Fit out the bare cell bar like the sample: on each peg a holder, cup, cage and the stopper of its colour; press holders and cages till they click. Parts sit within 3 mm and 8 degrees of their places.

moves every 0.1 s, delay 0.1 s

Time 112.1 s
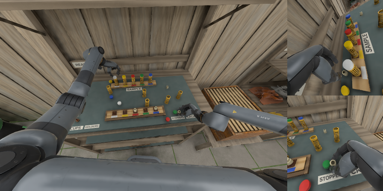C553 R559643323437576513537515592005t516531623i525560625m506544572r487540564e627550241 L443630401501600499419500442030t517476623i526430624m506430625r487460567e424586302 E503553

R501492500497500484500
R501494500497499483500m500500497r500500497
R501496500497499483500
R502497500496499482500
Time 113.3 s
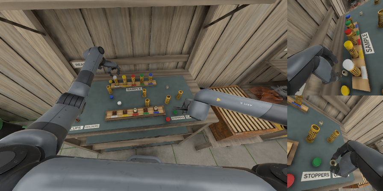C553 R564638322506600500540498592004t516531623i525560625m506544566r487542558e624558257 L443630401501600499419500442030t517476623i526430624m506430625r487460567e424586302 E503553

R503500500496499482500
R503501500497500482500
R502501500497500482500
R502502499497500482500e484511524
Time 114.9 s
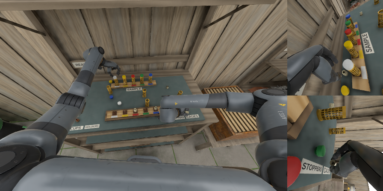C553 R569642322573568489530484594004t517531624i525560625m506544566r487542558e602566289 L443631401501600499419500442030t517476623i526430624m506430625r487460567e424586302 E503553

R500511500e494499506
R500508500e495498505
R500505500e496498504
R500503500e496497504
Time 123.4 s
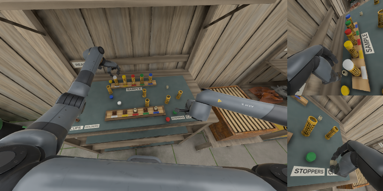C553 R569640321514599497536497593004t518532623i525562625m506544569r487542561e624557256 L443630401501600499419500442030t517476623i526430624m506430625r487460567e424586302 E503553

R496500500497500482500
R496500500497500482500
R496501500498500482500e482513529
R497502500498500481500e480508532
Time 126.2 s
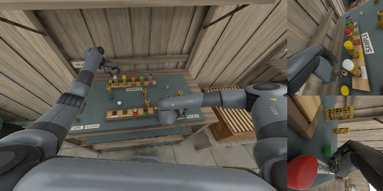C553 R568647322572568489529484594005t517531623i525562625m506544568r487542561e598564294 L443630401501600499419500442030t517476623i526430624m506430625r487460567e424586302 E503553

R499501500t500498500i500503500
R497496501500500500500t500497500i500504500
R495491501500501500500t500493500i500507500m500500501r500500501e495493505
R493485501t500490500i501509500m500500503r500499503e491485509
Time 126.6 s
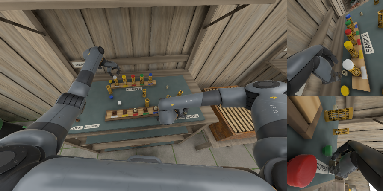C553 R567646322572568490529484594009t517529623i525565625m506544569r487542561e597563294 L443630401501600499419500442030t517476623i526430624m506430625r487460567e424586302 E503553

R493483501500500501500m500500504r500499504e493479509
R497487500500498508500m500500504r500499504e504476500
R502493499500496515500m500500503r500500503
R505495499501495518500m500500502r500500502
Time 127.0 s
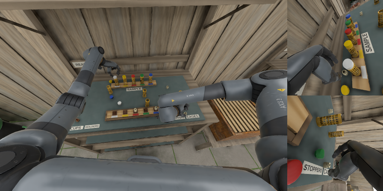C553 R566640322567574491528486595022t517520623i526573625m506544573r487540565e596554297 L443631401501600499419500442030t517476623i526430624m506430625r487460567e424586302 E503553

R506495499501495519500
R506494499501495519500
R505494499501495518500
R505494499500495518500
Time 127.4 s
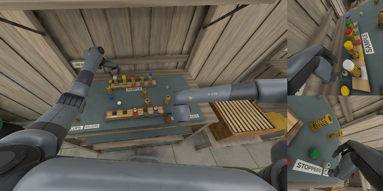C553 R567639322545589496524492597022t517519623i526573625m506544574r487540566e608545286 L443630401501600499419500442030t517476623i526430624m506430625r487460567e424586302 E503553

R505494500500495519500
R506494499501495519500
R506496499501495519500
R506498499500495519500
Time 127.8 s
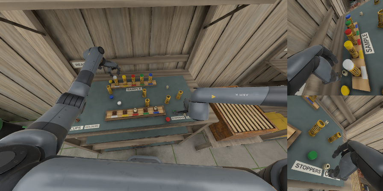C553 R568636321519598499518497598022t517519623i526573625m506544575r487540566e619537268 L443630401501600499419500442030t517476623i526430624m506430625r487460567e424586302 E503553

R505498499500496517500
R504499500501498511500
hold
hold
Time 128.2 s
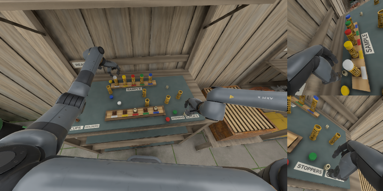C553 R569636321499600501514500599022t517519623i526573625m506544575r487540566e623534255 L443630401501600499419500442030t517476623i526430624m506430625r487460567e424586302 E503553

hold
Rt500499500i500502500m500500501
Rt500492502i501510502m500501512
Rt500481502i502521502m500514534
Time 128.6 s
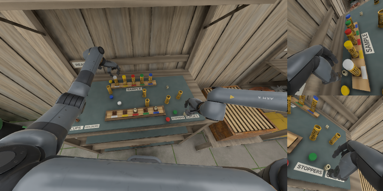C553 R569636321499600501514500599024t517519623i526575625m506544575r487540566e623533254 L443630401501600499419500442030t517476623i526430624m506430625r487460567e424586302 E503553

Rt500473499i502524500m500544546
Rt500477496i502522496m500558535
Rm500542515
Rt500493498m500525501
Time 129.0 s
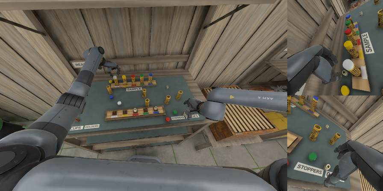C553 R569636321499600501514500599088t517491623i529602625m506591625r487540566e623534254 L443630401501600499419500442030t517476623i526430624m506430625r487460567e424586302 E503553

hold
hold
hold
R498499500499496500500t500501501i500501500m500498500 L500506500m500501500
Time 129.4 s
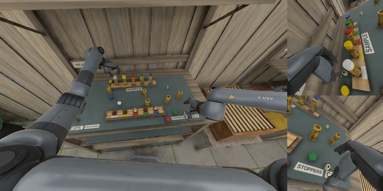C553 R569636321499600501514500599096t517487622i529603625m506606624r487540566e623534254 L443630401501600499419500442030t517476623i526430624m506430625r487460567e424586302 E503553

R496498500499493500500t500507502i500495500m500493500 L501512500t500499500
R497498500500495500500t500512502i499489500m500487500 L501514500t500495499i500502500m500503499r500500498
R499499500500498500500t500514501i499488500m500487500 L501512500501501500500t500500501i500499500m500501500r500501500
Ri499489499m500488500 Lt500497500i500501500m500502500r500500499
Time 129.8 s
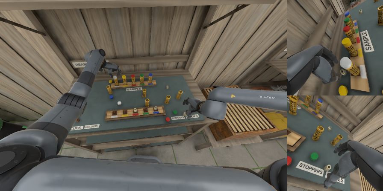C553 R568635321499600500508500600084t517494623i528594625m506596624r487540566e623533254 L443635401501600499419500442027t517474623i526431624m506432624r487460566e425587302 E503553

Ri499488500m500488500 L500502500t500501501m500500501r500500501
Ri499488500m500488500 Lt500497499m500501500
Rt500503498i499487500m500488500 Lt500501500m500499500
Rt500509500i499488500m500488500
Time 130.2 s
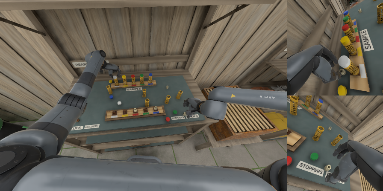C553 R568635321499600500507500600061t517503624i527580625m506581624r487540566e623533254 L443636401501600500418500442025t517473623i526431624m506432625r487460566e425587302 E503553

Rt500512500i500495500m500489500
Rt500512500i500495500m500495500
Rt500511500m500496500
Rt500511500
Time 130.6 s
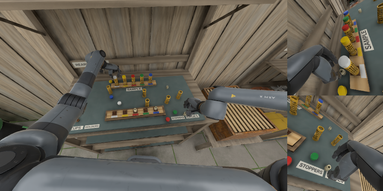C553 R568635321499600500507500600038t517516624i526570625m506570624r487540566e623533254 L443636401501600500418500442027t517474623i525431624m506431625r487460567e425587302 E503553

Rt500502500i500498500m500497500
Rt500501500i500499500m500499500
Rt500501500 L500504500
Rt500506499i500498499m500499499r500500499 L500512499
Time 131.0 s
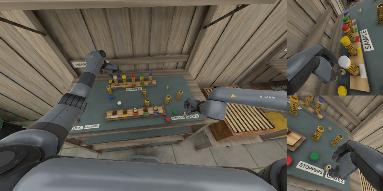C553 R568635321499600500507500600030t517521624i525568625m506567624r487540566e623533254 L443636401501600500418500442027t517475623i525431624m506431625r487460567e425587302 E503553

Rt500503500i500501500m500501500r500500501 L500517499
Rt500502500i500501500 L500518500
Rr500500501 L500514500
L501511500
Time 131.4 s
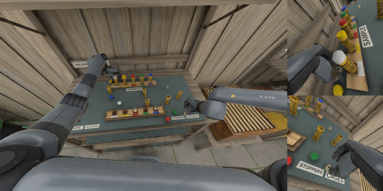C553 R568635321499600500507500600026t517525624i525568624m506568624r487540567e623533254 L443643401501600500418500442027t517475623i525431624m506431625r487460567e426587302 E503553

L501507500
L500502500
hold
hold
hold
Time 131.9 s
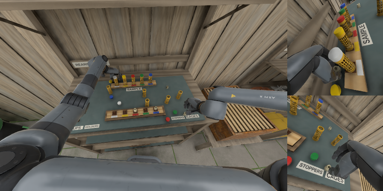C553 R568635321499600500507500600026t517525624i525568624m506568624r487540567e623533254 L443646401501600500418500442027t517475623i525431624m506431625r487460567e427587303 E503553

Lt500498500i500501500m500503500
Lt500495500i500503500m500505500
Lm500505500
Lt500496500i500503500m500505500
Lt500496500i500503500m500505500
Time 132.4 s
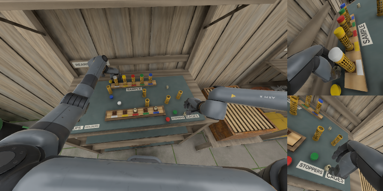C553 R568635321499600500507500600026t517525624i525568624m506568624r487540567e623533254 L443646401501600500418500442019t517470623i525434624m506436625r487460567e427587303 E503553

Li500503500m500505500
Lt500496500i500503500m500505500
Lt500501500i500504500m500501500
hold
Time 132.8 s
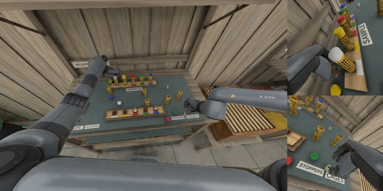C553 R568635321499600500507500600026t517525624i525568624m506568624r487540567e623533254 L443645401501600500418500442012t517467624i525438624m506441625r487460567e427587303 E503553

Li500504501
Li500504501
Lt500498500i500500499m500501500
Lt500494499i500501499m500503499r500500499
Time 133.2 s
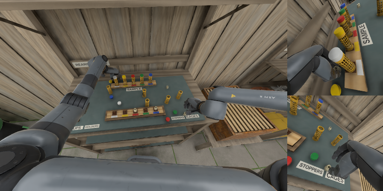C553 R568635321499600500507500600026t517525624i525568624m506568624r487540567e623533254 L443645401501600500418500442012t517470624i525441625m506441625r487460567e427587303 E503553

Lt501489497i500502498m500505498r500500497
L500499500t501493498i500502499m500503498
L500491500i500503499m500504498r500500497
L500480500t500495499m500504499r500500497
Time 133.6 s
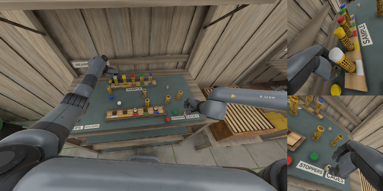C553 R568635321499600500507500600026t517525624i525568624m506568624r487540567e623533254 L443645401501600500418500442009t517466623i525440624m506442624r487460564e427587303 E503553

L500467500t500495499i500504499r500500497
R500500499 L500458499t500494499r500500497
L500452499
L500450498t501493498i500504499m500503498r500499497
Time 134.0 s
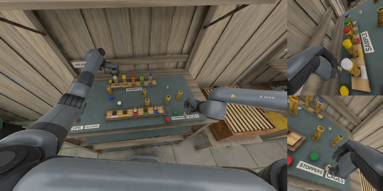C553 R568635321499600500507500600026t517525624i525568624m506568624r487540567e623533254 L443630401501600500418500442008t517466623i525441624m506443625r487460560e424587302 E503553

L501459490499499500500t501494498i500503499
L503471478t501493498i500504499
L505485463500498500500t501492498r500499499
L505493452500498500500t501491497i500505498m500504498
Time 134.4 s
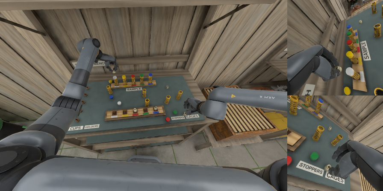C553 R568636321499600500507501600026t517525624i525568624m506568624r487540567e623533253 L444614394500600500419500441008t517466623i525441624m506443624r487459558e420588299 E503553

L505498446r500499499
L506500445499499500500r500499499
L507503446
L508506446499499500500
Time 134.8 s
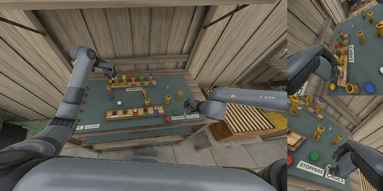C553 R568635321499600500507500600026t517525624i525568624m506568624r487540567e624533254 L446613372500600501421500439007t517466623i525441624m506443624r486457557e414602283 E503553

L507508446499499500500
L507509447499499500500
L506511447499499500500
L507514448499499499500e502515450
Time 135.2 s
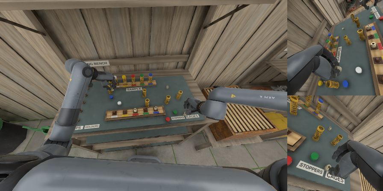C553 R568636321499600500507501600026t517525624i525568624m506568624r487540567e623533254 L449616349500600501422500438007t517466623i525441624m506443624r486457556e410611264 E503553

L507519450499498499500e505513448
L506523453e505508447
L505525462499499500500
L503526473
